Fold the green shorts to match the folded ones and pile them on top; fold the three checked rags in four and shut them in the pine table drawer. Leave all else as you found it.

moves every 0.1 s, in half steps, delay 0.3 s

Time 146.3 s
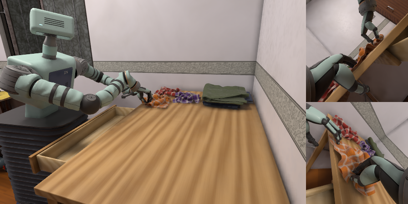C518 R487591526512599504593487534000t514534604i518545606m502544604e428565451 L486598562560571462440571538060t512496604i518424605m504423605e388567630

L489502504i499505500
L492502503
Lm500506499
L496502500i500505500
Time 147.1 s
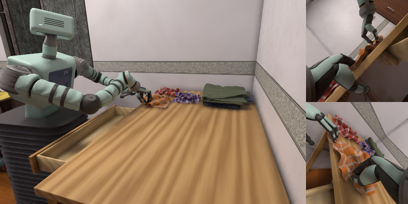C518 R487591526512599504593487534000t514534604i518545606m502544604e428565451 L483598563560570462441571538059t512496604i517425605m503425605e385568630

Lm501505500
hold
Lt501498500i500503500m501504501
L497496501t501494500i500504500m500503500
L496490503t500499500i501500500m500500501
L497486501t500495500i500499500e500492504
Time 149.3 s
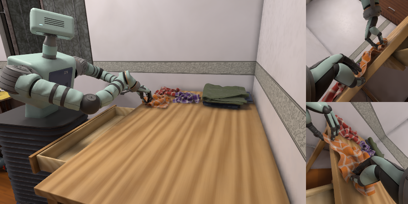C518 R487591526512599504593487534000t514534604i518545606m502544604e427565451 L484592562560571462440571538015t513476604i518449606m504447605e389561632

Lt500496500i500507499m500505500
Lt500495500i500506498m500505500
Lt500495500m500506500
Lt500494500m500506500
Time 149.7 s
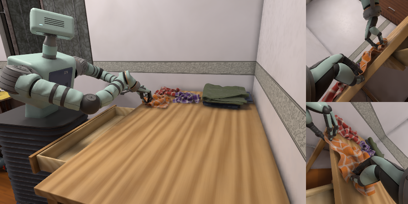C518 R487591526512599504593487534000t514534604i518545606m502544604e427565451 L484592562560571462440571538004t513471604i518456606m504453606e389561632

Lt500493500
Lt500493499i499503499m500502499
Lt501482493i498509496m500507496
Lt503471486i497517492m501511494
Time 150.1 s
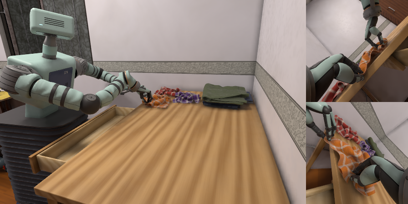C518 R487591526512599504593487534000t514534604i518545606m502544604e427565451 L484592562560571462440571538000t513469605i518458605m504459606e389561632

Lt505465480i497522488m501514492
Lt505466481m502512493
Li497522488
hold
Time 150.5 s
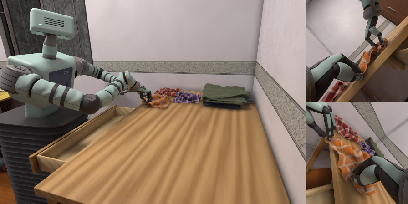C518 R487591526512599504593487534000t514534604i518545606m502544604e427565451 L484592562560571462440571538000t512467605i517458605m503461606e389561632

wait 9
Le509486504
Le519468507
Le525458508
Le536448505
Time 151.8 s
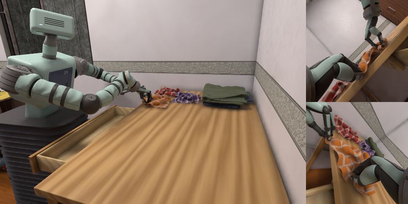C518 R487591526512599504593487534000t514534604i518545606m502544604e427565451 L484592562560571462440571538000t512465605i518459605m503462605e389561632

R496496498 L499490497e534446504
R496488498501502498500 L501478498504500502500e527452500
R496472496502506496500 L504466497504500504500e528442498
R492456494501508494500m502491496 L504454493505500507500
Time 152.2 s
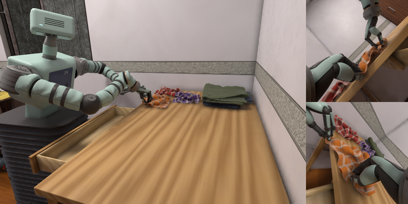C518 R487591526512599504593488534000t514534604i518545606m502544604e428565451 L484592562560571462440571538000t512465605i518459605m503462605e394551634

R488450492502508492500 L506448492506500510500
R489450490501510494500 L506448492506500510500
R492452489500510496500 L506446492506500510500
R492452489503510495500t503530484e508480497 L506446492506500510500e534386454
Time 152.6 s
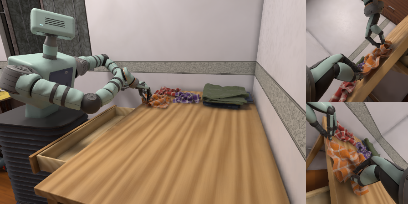C518 R486584526515599505594484529000t514534604i519546606m501542604e428564450 L486585562556575465437567540000t512465605i518459605m503462605e400536634

R491452487503512495500e513468491 L506448487507500508500e535376435
R491452482500512496500e515460488 L504448484507500508500e522400439
R489452481500510496500e514456485 L504446484506500510500e504428453
R488450480500510496500i497478488e512462486 L505448485506500510500
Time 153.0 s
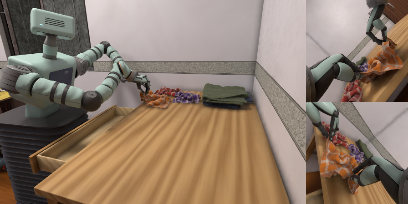C518 R485574524520598505596480521000t514534604i519546606m501542604e429561450 L488574560550581469432559543000t512465605i518459605m503462605e407512626

R488452479500510496500m503491495e509468487 L505450485506500510500
R488454476500510496500e510462485 L505450482506500510500
R487454473500512496500e509462482 L506452479506500510500
R487454473500512496500 L505452478506500510500
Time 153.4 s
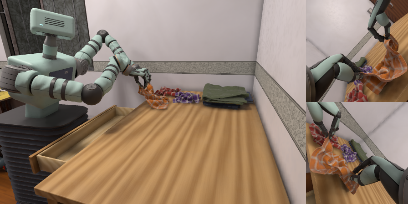C518 R483564519524597503596476513000t514535604i518546606m501542604e432553447 L489564556544586473428552546000t512465605i518459605m503462605e409493615

R488454471500510496500 L505452478506500510500
R484454470500510496500 L505452476507500508500
R484456470500510496500 L505456476507500508500
R488462471500510496500 L502462479504500509500
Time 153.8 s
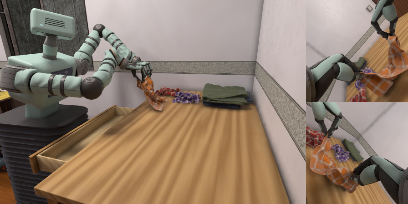C518 R481554514527596501596473505000t514535604i518546606m505542605e434545443 L491554552537590477424544548000t512465605i518459605m503462605e407484607

R490470475501508498500 L502470483504502506500
R491478482501506498500 L502476487503502504500
R492484489 L500484491501500503500
hold
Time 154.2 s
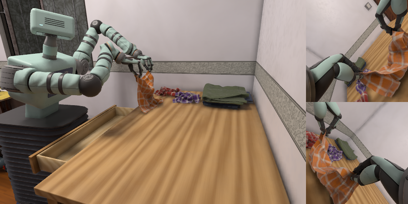C518 R479546507531595499595469498000t514535604i518546606m505542605e434542440 L492546548531593481421536550000t512465605i518459605m503462605e405478600

hold
hold
hold
hold
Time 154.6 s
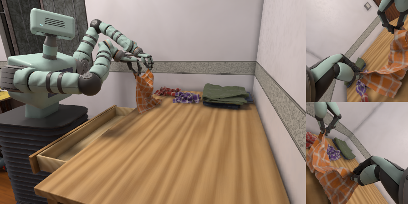C518 R478544505531595499595469496000t514535604i518546606m505542605e434540439 L493544546529594481421534550000t512465605i518459605m503462605e405477599

hold
hold
hold
hold
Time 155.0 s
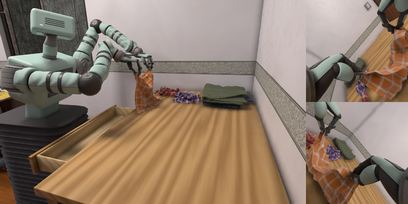C518 R478544506531595499595469496000t514535604i518546606m505542605e434540439 L493544546529594481421535550000t512465605i518459605m503462605e405477599

L496496498502500501500
hold
L498496499
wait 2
Le507508508
L495496497e508514515
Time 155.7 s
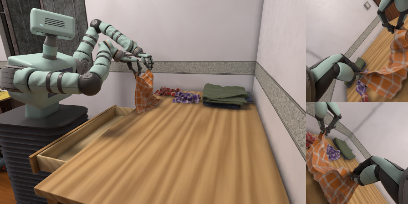C518 R478544506531595499595469496000t514535604i518546606m505542605e434540439 L493544546529594482421534551000t512465605i518459605m503462605e405477599

Le511524528
L496498498e516544548
Le523568565
Le525580566
